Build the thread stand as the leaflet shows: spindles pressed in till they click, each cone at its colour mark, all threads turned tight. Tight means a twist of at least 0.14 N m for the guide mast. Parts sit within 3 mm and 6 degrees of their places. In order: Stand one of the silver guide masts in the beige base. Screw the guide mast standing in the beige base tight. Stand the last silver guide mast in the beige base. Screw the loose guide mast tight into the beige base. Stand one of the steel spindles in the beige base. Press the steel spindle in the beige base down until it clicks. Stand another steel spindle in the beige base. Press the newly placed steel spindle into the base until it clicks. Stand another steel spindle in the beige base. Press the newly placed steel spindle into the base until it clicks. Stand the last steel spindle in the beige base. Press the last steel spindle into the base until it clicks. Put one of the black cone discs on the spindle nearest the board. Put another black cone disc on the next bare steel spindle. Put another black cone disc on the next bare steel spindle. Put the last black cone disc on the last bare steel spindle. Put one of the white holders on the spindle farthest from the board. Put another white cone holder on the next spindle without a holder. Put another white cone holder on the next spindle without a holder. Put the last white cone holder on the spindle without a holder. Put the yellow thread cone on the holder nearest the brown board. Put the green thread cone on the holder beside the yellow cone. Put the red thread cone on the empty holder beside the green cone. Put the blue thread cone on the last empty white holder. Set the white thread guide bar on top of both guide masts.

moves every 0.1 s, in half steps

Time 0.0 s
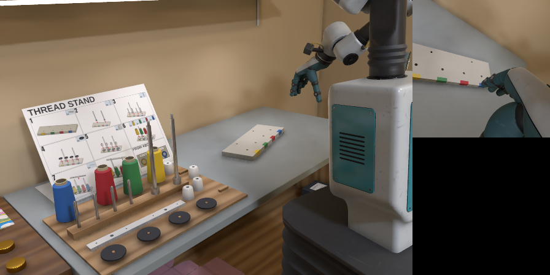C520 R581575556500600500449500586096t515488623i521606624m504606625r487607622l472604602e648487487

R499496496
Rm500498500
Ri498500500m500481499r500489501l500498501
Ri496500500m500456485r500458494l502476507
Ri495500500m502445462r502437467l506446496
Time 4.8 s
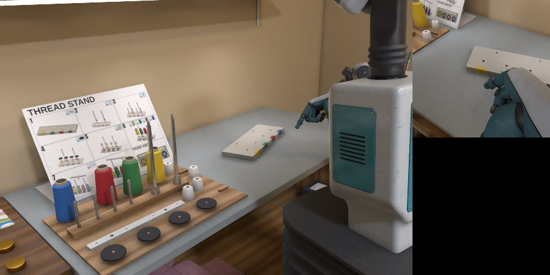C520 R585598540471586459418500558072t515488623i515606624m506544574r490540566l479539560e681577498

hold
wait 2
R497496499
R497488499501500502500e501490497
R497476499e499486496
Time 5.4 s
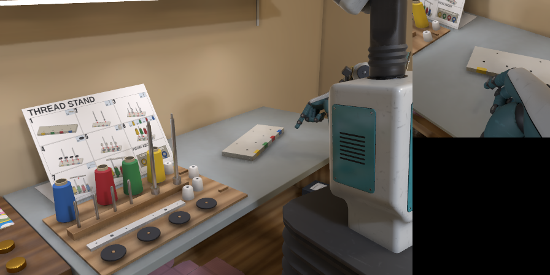C520 R585598539471586459418500558072t515488623i515606624m506544574r490540566l479539560e681577498

R499462496e496484495
R499454496e490486495
R499444496e486480497
R499436498e485476499
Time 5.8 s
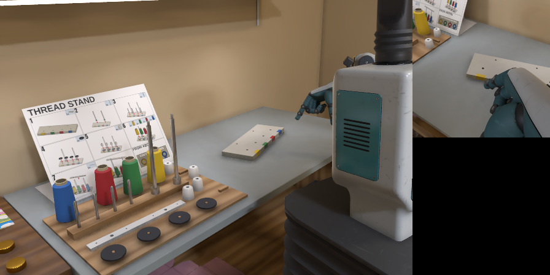C520 R585589539470586459418499558072t515488623i515606624m506544574r490540566l479539560e679574497

R497442499e487474499
R497446499e487474499
R497454499e490472495
R497450499e490468497
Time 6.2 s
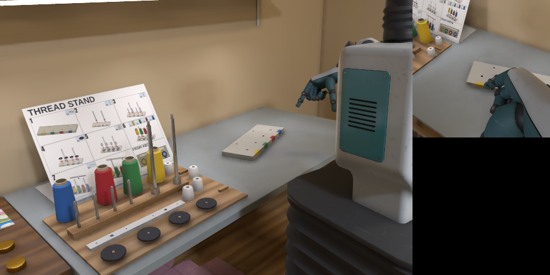C520 R585579539470586459418499558072t515488623i515606624m506544574r490540566l479539560e676569497

R499454498e492468497
R497454499e492468497
R497456497e494466496
R497452499e494462496
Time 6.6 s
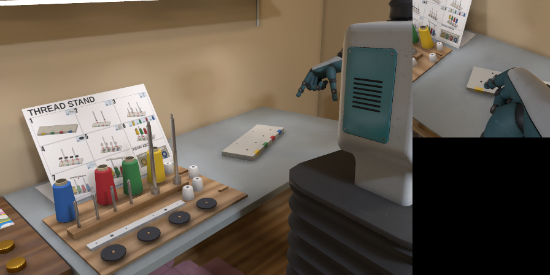C520 R585570539470586459418499558072t515488623i515606624m506544574r490540566l479539560e674563497

R497454499e494460496
R497452499e495458498
R497452497e497458497
R497454499e497458499
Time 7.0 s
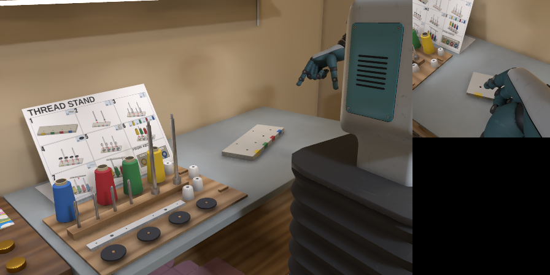C520 R585561539470586459418499558072t515488623i515606624m506544574r490540566l479539560e672556497

R499456498e499458498
R499460498e501460497
R497462499e501462497
R497468499e500464496
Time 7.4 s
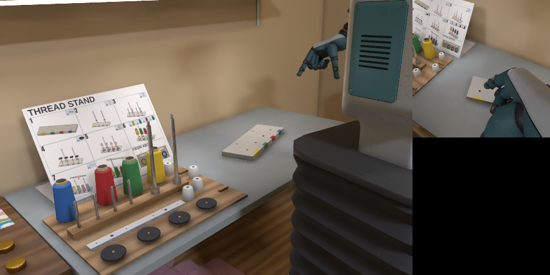C520 R585553539470586459418500558072t515488623i515606624m506544574r490540566l479539560e671549496

R497478499e502470493
hold
hold
hold
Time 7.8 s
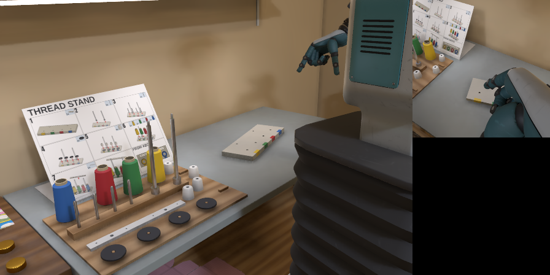C520 R585551539470586459418500558072t515488623i515606624m506544574r490540566l479539560e671546495

hold
hold
hold
B499498504
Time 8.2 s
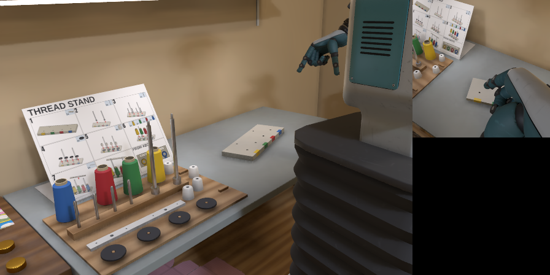C520 R585551539470586459418500558072t515488623i515606624m506544574r490540566l479539560e671546496

B498495513
B497490526
B495485539
B494480550
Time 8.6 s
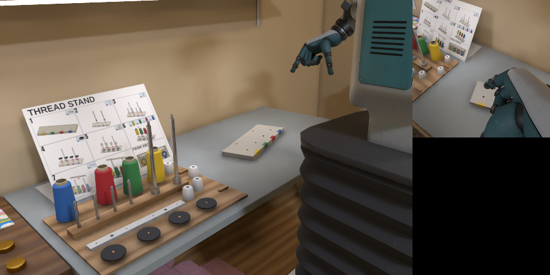C520 R579551540474586457414500551072t515488623i515606624m506544574r490540566l479539560e670545502

B493476560
B492472569
B491470575
B491469579
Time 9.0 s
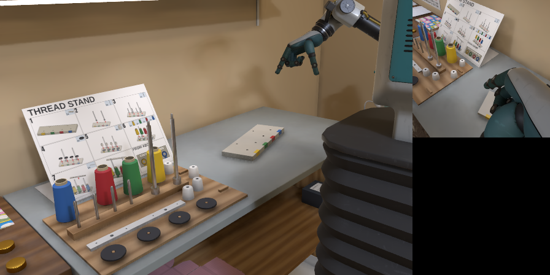C520 R567551540483586452406500533072t515488623i515606624m506544574r490540566l479539560e663546519

B491467583
R497496497499500498500 B491467583
B491468580
B492470576
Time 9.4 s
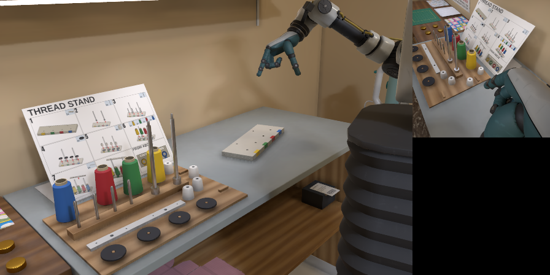C520 R552551536495586449401500510072t515488623i515606624m506544574r490540566l479539560e650546538

B492472570
B493475563
B494480553
B495484541
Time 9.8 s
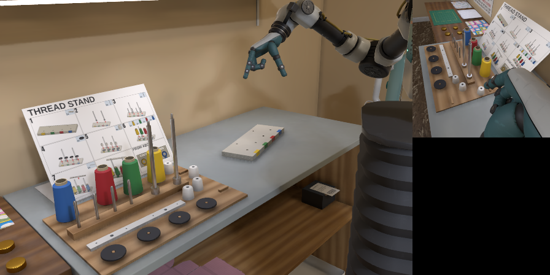C520 R542551532504586449400500493072t515488623i515606624m506544574r490540566l479539560e636546551

B496489528
B498494516
hold
hold
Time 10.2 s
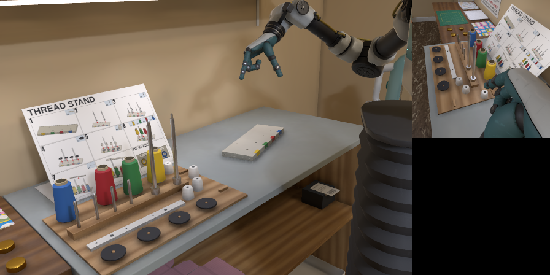C520 R539551530506586449401500489072t515488623i515606624m506544574r490540566l479539560e632546554

hold
hold
hold
R487504499503496501500t500505501i500495501
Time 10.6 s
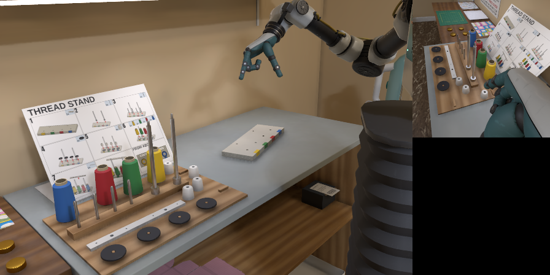C520 R539551530506586450401500489072t515488623i515605624m506544574r490540566l479539560e632546554

R471510496507492502500t500512501i500489501
R446520493511488502500t500514501i500487501
R427526494513488501500t500513500i500487500
R408532489516484502500t500512500i500487500
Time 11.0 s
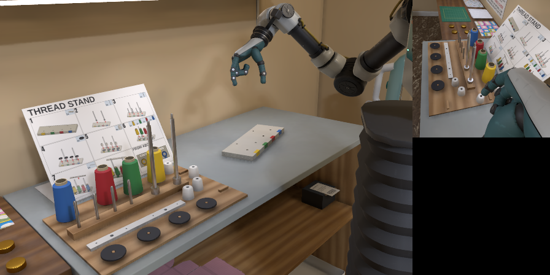C520 R528556530508589456402500482047t515504624i515588625m506544574r490540566l479539560e614558543

R394532486519482504500t500513500i500487500
R381526475524480506500t500513500i500487500
R373516461529476508500t500511500i500488500
R371504445532470511500t500509500i500491500
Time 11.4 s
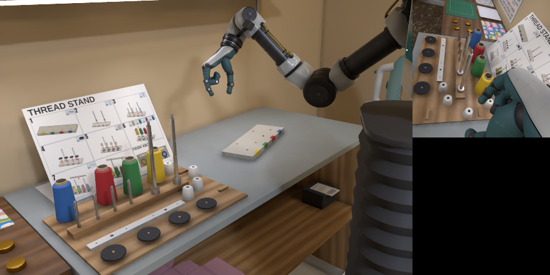C520 R505561526510595471405500467024t515519624i515572625m506544574r490540566l479539560e584560521

R376492428533464513500t500507500i500496500
R386484416529462514500t500502500i500497500
R400482408527462515500i499500500
R415488409523464515500t500505499i500493499r500500499l500500499
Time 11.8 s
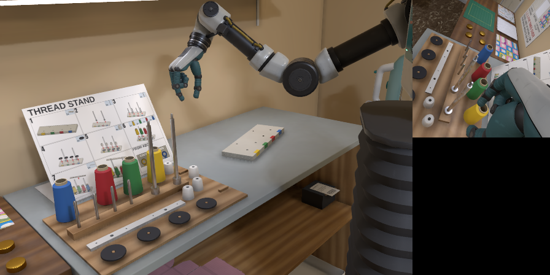C520 R483559510506599491417500444018t515523624i515569625m506544574r490540566l479539560e563548502

R431496417518468512500t500502500i500499500r500501500
R451506435513476510500t501507499i501494499r500500499
R471512460508484510500t500499500i500502500r500500501
R488512479505490509500l501500501
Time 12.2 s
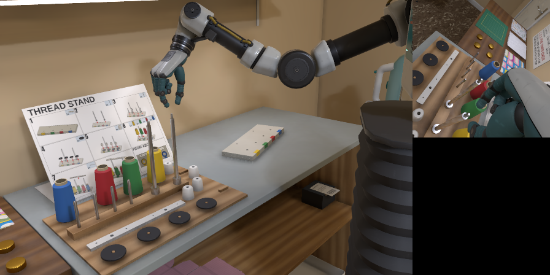C520 R473561499501600499427500432013t515527624i516566625m506544574r490540566l478539559e557540492

R497508493i499503501
hold
Rr500500499
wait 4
R503496497
hold
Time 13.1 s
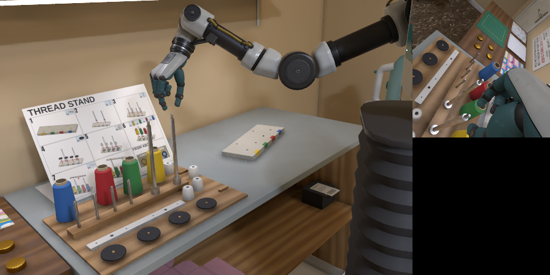C520 R473562499500600500427499431016t515525624i515568626m506544574r490540566l479539560e558541491

hold
hold
R502512495
R502528493
R502546493
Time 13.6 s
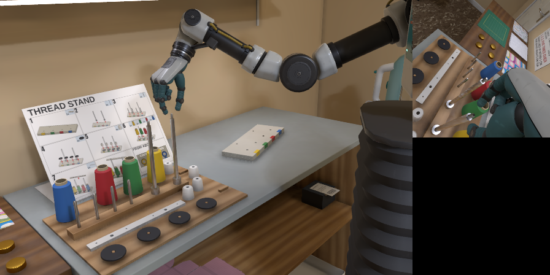C520 R473566499500600500427499431016t515525624i515568626m506544574r490540566l479539560e558543491

R500548496t500503501i500497500
R503542497t500503500i500494499l500500499
R501526497i500497500
R501512497t500501500
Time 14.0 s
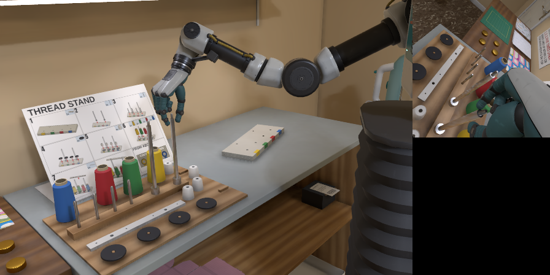C520 R473573498500600500427500431011t515528624i515564625m506544574r490540566l479539559e560546490

Ri500501500
hold
Rt500505500i500494500l500500501
Ri500495500
Rt500505500i501495500
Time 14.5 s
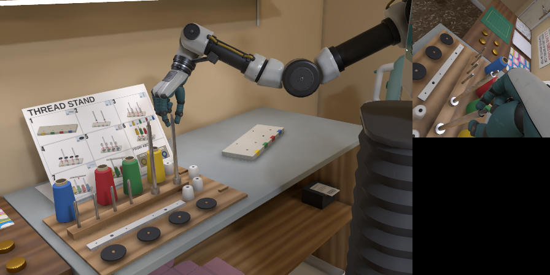C520 R473574498500600500427499431006t515531624i515561626m506544574r490540566l479539560e560546490

Rt500505500i501494500
Rt500504500
Rt500501500i500498500
Rt500506498i500494498l500500499
Rt501512496i502489496m500500497r500500497l500500497
